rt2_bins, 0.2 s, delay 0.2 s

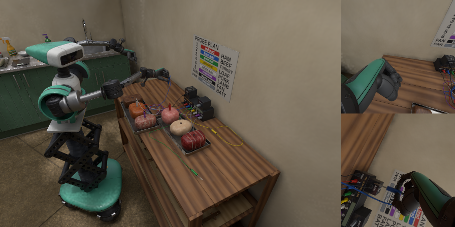R 706 135 249, 87 -32 -37, 35 94 0, 1, tips 19 35 106, 22 56 108, 7 46 62, -10 43 55, -22 42 51. L 467 393 300, 39 -44 -81, -71 -70 4, 0, tips 21 -44 80, 17 -47 124, 6 -43 74, -10 -40 66, -22 -38 60. Base. Camera 466 -1216 905, 14 81 -57, 98 -18 0

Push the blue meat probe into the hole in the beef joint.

0 128 128 128 128 128 128 255 128 128 128 128 128 128 128 128 128 128 128 128 128 128 128 128 128 128 128 128 128 255 128 128 128 128 128 128 128 128 128 128 128 128 128 128 128 138 79 131
